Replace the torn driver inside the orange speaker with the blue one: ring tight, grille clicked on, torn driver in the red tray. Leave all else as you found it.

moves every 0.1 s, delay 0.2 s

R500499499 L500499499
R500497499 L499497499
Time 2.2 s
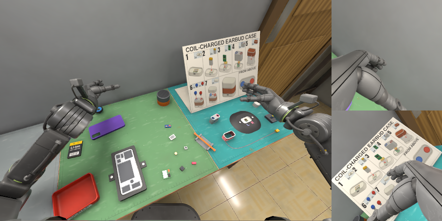C551 R570582339413516547549512586080t513490603i518589604m503590605r489590602l476588586e614596229 L448578346556524579582477448080t513510603i518411604m503411605r489410602l476412586e394603260

R500492499e500492500 L500492499e500492500
R499483499e500484500 L499484499e500484500
R499474499e500476501 L500475499e500476501
R499467499e501472502 L499467499e501472504
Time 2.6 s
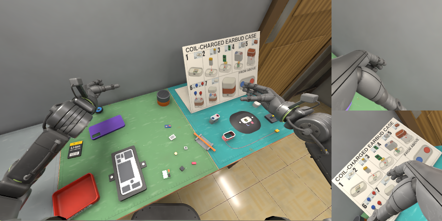C551 R570581339413516547549512586080t513490603i518589604m503590605r489590602l476588586e614595229 L448578346556524579582477448080t513510603i518411604m503411605r489410602l476412586e394603260

R500467499e501471502 L500467499e501471503
R500467499e501470501 L500467499e501471502
R500469499e500470501 L500469499e500471501
R499470499e500471500 L499470499e500471500
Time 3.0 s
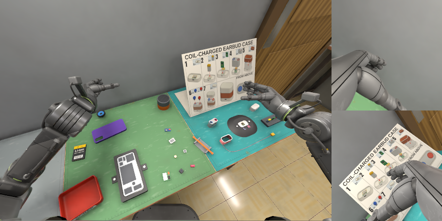C551 R570580339413516547549512586080t513490603i518589604m503590605r489590602l476588586e615595229 L448577347556524579582477448080t513510603i518411604m503411605r489410602l476412586e394603261

R499471499e500471500 L499471499e500471500
R499471499e500471500 L499471499e500471500
R500471499e500471500 L500471499e500471500
R500473499e499472499 L500473499e500472498
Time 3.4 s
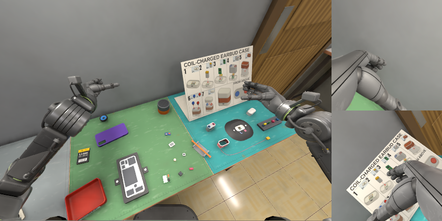C551 R570580339413516547549512586080t513490603i518589604m503590605r489590602l476588586e615595229 L448577347556524579582477448080t513510603i518411604m503411605r489410602l476412586e394603261

R500478498e498474498 L500478499e500474495
R500486498e499482498 Le500482496
hold
hold
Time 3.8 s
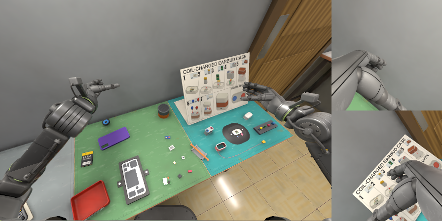C551 R570582339413516547549512586080t513490603i518589604m503590605r489590602l476588586e614596229 L448578347556524579582477448080t513510603i518411604m503411605r489410602l476412586e394603260

hold
hold
B500497507
R499499499 L499498498 B500492520
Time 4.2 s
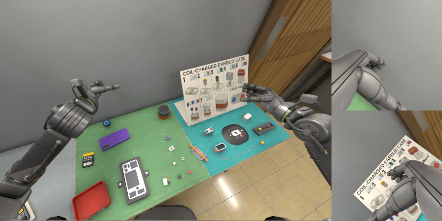C551 R570582339413516547549512586080t513490603i518589604m503590605r489590602l476588586e614595228 L448579347556524579582477448080t513510603i518411604m503411605r489410602l476412586e394603259

B500485536
B501479550
B501474562
B502471569
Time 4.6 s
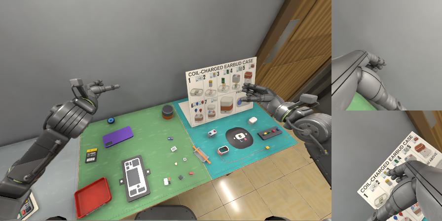C551 R571582339413516547549512586080t513490603i518589604m503590605r489590602l476588586e614596227 L448579346556523579582477448080t513510603i518411604m503411605r489410602l476412586e394603262

B502469573
B502469574
B501471571
B501474563
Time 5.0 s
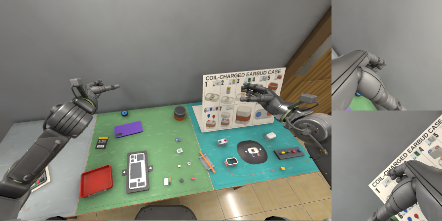C551 R570582339413516547549512586080t513490603i518589604m503590605r489590602l476588586e614596229 L448578347556524579582477448080t513510603i518411604m503411605r489410602l476412586e394603260

B501478552
B501484539
B500490524
L498500499
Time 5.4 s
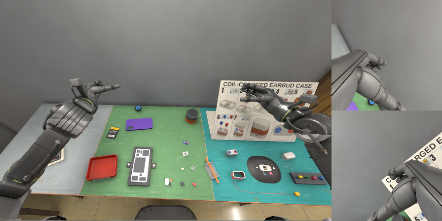C551 R570582339413516547549512586080t513490603i518589604m503590605r489590602l476588586e614595229 L448578347556524579582477448080t513510603i518411604m503411605r489410602l476412586e393603260

hold
hold
hold
hold
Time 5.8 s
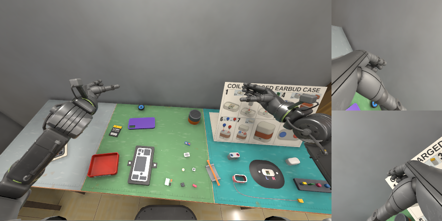C551 R570582339413516547549512586080t513490603i518589604m503590605r489590602l476588586e614596229 L448578346556524579582477448080t513510603i518411604m503411605r489410602l476412586e394603259

hold
hold
Ri501500500r500489501l500497502
Rm501500500r500467495l501480506
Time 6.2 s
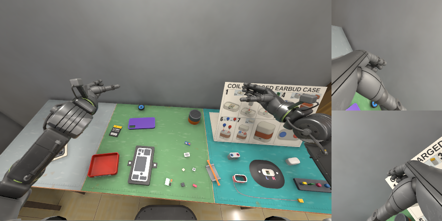C551 R570582339413516547549512586080t513490603i518589604m503590605r489590602l476588586e614596229 L448578346556524579582477448080t513510603i518411604m503411605r489410602l476412586e394603259

Ri502500500m502500500r501448474l505453495
Rr502455458l506448471
Rr502477459l504466461
Rr500495476l501490468
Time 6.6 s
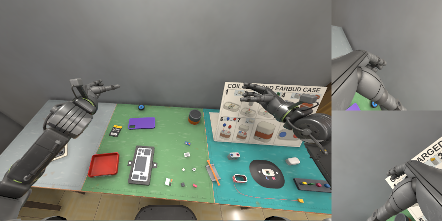C551 R570582339413516547549512586080t513490603i519589604m505590605r491539580l481543583e614596229 L448578346556524579582477448080t513510603i518411604m503411605r489410602l476412586e394603260

Rr500500492
Rr500500498
Rr501500499
Li501500500r500511501l500503502
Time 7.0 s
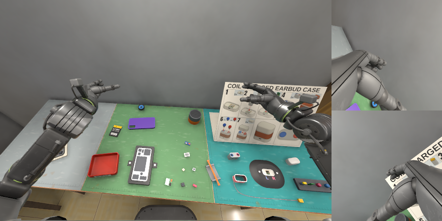C551 R570582339413516547549512586080t513489603i520589604m505590605r491534556l482533551e614596229 L448578346556524579582477448080t513510603i518411604m503411605r489410602l476412586e394603260

Rr500500499 Lm501500500r500539494l501520506
Li502500500m502500500r501552474l505547495
Lr502542458l506552471
Lr502520460l504534461
Lr500504477
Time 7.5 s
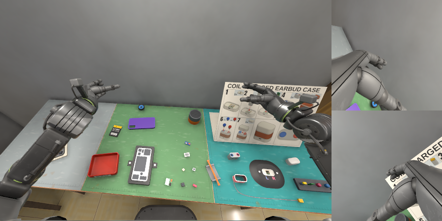C551 R570582339413516547549512586080t513489603i520589604m505590605r492534556l482533551e614596229 L448578346556524579582477448080t513510603i519411604m505411605r491462579l481457583e394603260

Lr501501492l500500486
Rt500501500i500497501m500499500 Lt500499500i500503501m500501500r500500497l501499495
R496500497499499504500t500502501i500496501 L502502499500501500500t500498501i500504501
R490500495497498510500t500515504i500490503m500492501r500500499l501500498 L505505500500502501500t500485504i500510503m500508501r500500498l501500498
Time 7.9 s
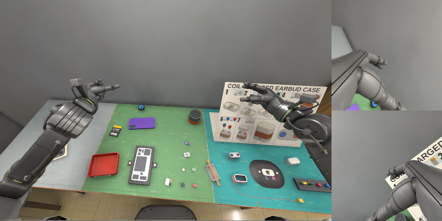C551 R570582339413516547549512586080t513490603i520589604m505590605r491534556l482533551e614596229 L448578346556524579582477448080t513510603i520411604m505411605r492466557l482468551e394603260

R482501493493497519500t500503501i500499500m500497500r501500500l501500500 L508508501500503501500t500497501i500501500m500503500r500500499l500500499
R475501491489495528500r500500501 L510509502500504502500
R469501488485494537500r500500501 L513512502501505502500t500505499
R465500486481492545500t500497499 L517515503501507503500r500500501
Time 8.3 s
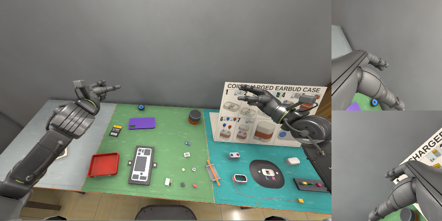C551 R566582338410504544543525587075t513496605i520582606m505585606r492534555l482533550e612598228 L450581347558524578581478446075t513504605i520418606m505415606r492466555l482467550e395604259

R463498485478491550500 L521518504501508503500
R464497484476490552500 L523519505500509503500
R466495485475490552500 L525520505500509503500e507505503
R469494486475489551500 L525520505500510504500
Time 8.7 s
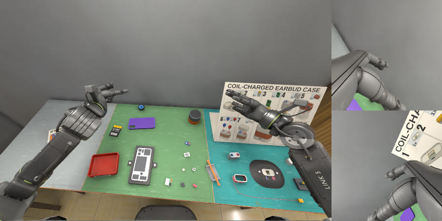C551 R555581333414466539513559580078t513493604i520582606m505586605r492534556l483533551e606606228 L457586348563526573577481440078t513507604i520418606m505414605r492466556l482467550e397606259

R472493487474489551500 L526521505501510504500
R474492488473488551500 L526521505501510504500
R477491489472487550500 L526522505501510504500
R480491490472487550500 L526521505500510504500
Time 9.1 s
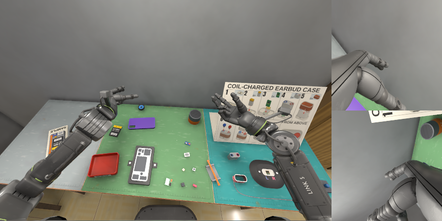C551 R546578330439435545466573559078t513493604i520582606m505586605r492534556l483533551e597613226 L465593350569528566571484432078t513507604i520418606m505414605r492466556l482467550e400608260

R482492492472487549500 L526522506500510504500
R484493493471486549500 L526521506501510504500e508503508
R486495494471486549500 L526521506501510504500e508502509
R488496496471485549500 L526521506501510504500e508502510
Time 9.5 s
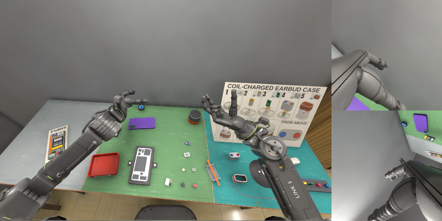C551 R541575328471426561422555530078t513493604i520582606m505586605r492534556l483533551e591617225 L474600352575531559564488424078t513507604i520418606m505414605r492466556l482467550e403610262

R489498497470485548500 L526521505500510504500
R490499499470485548500 L526521505500510504500
R491502500469485548500 L526521506500510504500
R492504502469485548500 L526522506501510504500
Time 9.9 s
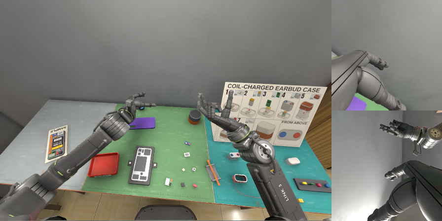C551 R539574328497441581401511504078t513493604i520582606m505586605r492534556l483533551e586620224 L483607354579534550556491418078t513507604i520418606m505414605r492466556l482467550e406611265

R492507504469485547500 L526521506501510504500
R493509505468486547500 L527522505501510504500
R493512506468486547500 L527521506500510504500
R493514508467487546500 L527521506500510504500e511497516
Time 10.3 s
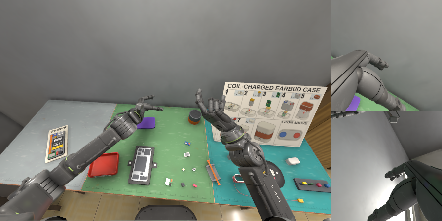C551 R537577329506468595407464494078t513493604i520582606m505586605r492534556l483533551e583621223 L490613355583537543548494413078t513507604i520418606m505414605r492466556l482467550e409611268

R493518509466488546500 L526521506500510504500
R492521511464490545500 L526521506501510504500
R493525512462491544500 L526521506501510504500
R493529513460492543500 L526521506500510504500
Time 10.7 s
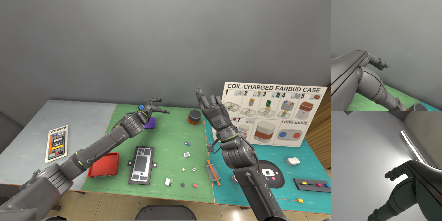C551 R534584333497511599443418507078t513493604i520582606m505586605r492534556l483533551e580622225 L500621357585541532537496407078t513507604i520418606m505414605r492466556l482467550e414611273

R494533514458494541500 L527521506500510504500
R495536515456497539500 L527521506500510504500
R498539516454499535500 L526520506501510504500
R501541516452501532500 L524519506501509504500
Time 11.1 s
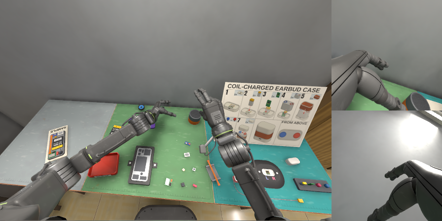C551 R531595337475547585483412544078t513493604i520582606m505586605r492534556l483533551e580623229 L509629359587544523527498404078t513507604i520418606m505414605r492466556l482467550e419610278

R507540515449503527500 L523519505501508503500
R512538512447504523500 L524519505500508503500
R516530507448502518500 L521517504500507503500
R518521501452500514500e522484544 L517513503500506503500
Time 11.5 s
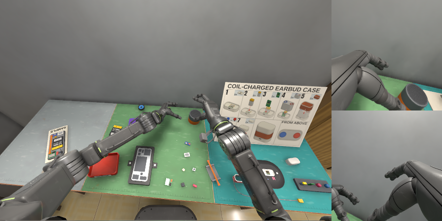C551 R532610342456573552509446584078t513493604i520582606m505586605r492534556l483533551e582622239 L517635361587547515517500401078t513507604i520418606m505414605r492466556l482467550e425609283

R515511497461498510500e526480538 L512509502500505502500
R512504494471497506500e529477530 L510508502500504502500
R507500494482497504500e524481520 L507505501
hold
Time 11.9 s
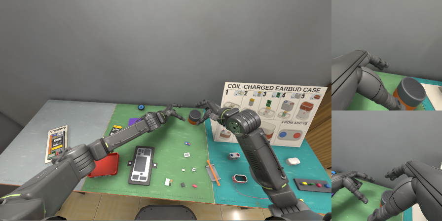C551 R537616341444582515513491599078t513493604i520582606m505586605r492534556l483533551e589617251 L522639362586549509511500401078t513507604i520418606m505414605r492466556l482467550e429607287

hold
hold
hold
hold
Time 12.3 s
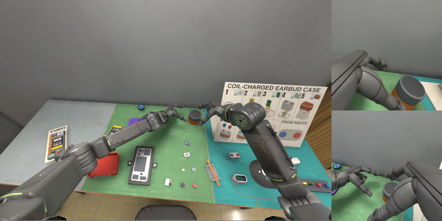C551 R538615340443582507512500599078t513493604i520582606m505586605r492534556l483533551e593614253 L523640362586550509510500400078t513507604i520418606m505414605r492466556l482467550e430606288

hold
hold
R499499498 L500499498
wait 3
L505504500
L512510501500501500500
L520517502
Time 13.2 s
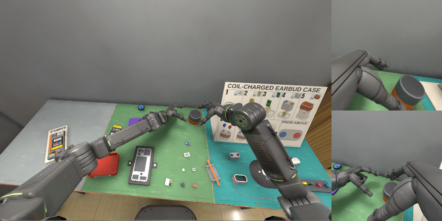C551 R537615339443582507512499599078t513493604i520582606m505586605r492534556l483533551e593614253 L523640362586550509510500400078t513507604i520418606m505414605r492466556l482467550e430607288

L526522503
L526522503
L523520503
L518517502501500500500
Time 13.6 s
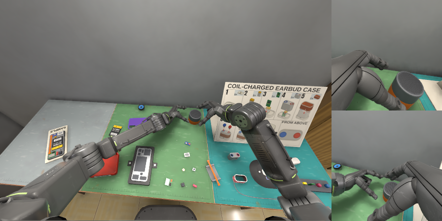C551 R537615339443582507512499599078t513493604i520582606m505586605r492534556l483533551e593614253 L529646363586550508509500400078t513507604i520418606m505414605r492466556l482467550e440608288

L515514501
L512512500
L510510500t500497500i500497499m500503500
L507507499t500491500i500503499m500508500
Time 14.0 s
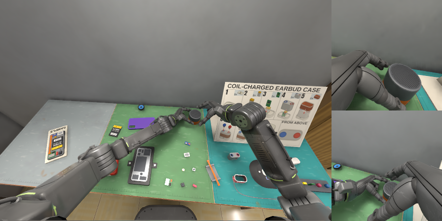C551 R537615339443582507512499599078t513493604i520582606m505586605r492534556l483533551e593614253 L535651364586550508509500400078t513507604i520418606m505414605r492466556l482467550e448609288

Lt500488500i500507499m500512500
L501501499t500489500m500512500
Lt500501500i501508499m500512500
Lt500492500i500501500m500503499r500500499
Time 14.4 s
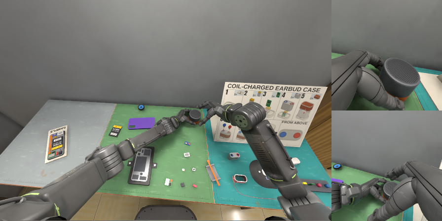C551 R537615339443582507512499599078t513493604i520582606m505586605r492534556l483533551e593614253 L538654364586550508509500400063t513499604i519423606m505423605r492466556l482467550e452609287

Lt501473498i499509501m500509499r500500498l500500498
Lt502454491i499516500m500515497
Lt503452488i499521499m500520496r500500497l501500498
Lt503454487i499523498m499523495l501499498
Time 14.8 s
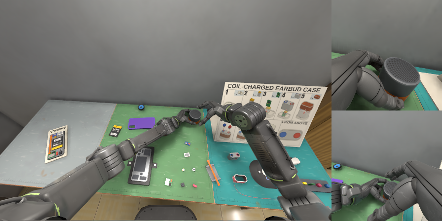C551 R537615339443582507512499599078t513493604i520582606m505586605r492534556l483533551e593614253 L538654364586550508509500400059t513497605i520424606m505426605r492466555l482467549e452609287

Li498524497m499523494r500500498
Lr500500498l500500498
Lr500500498l500500498
L499499499
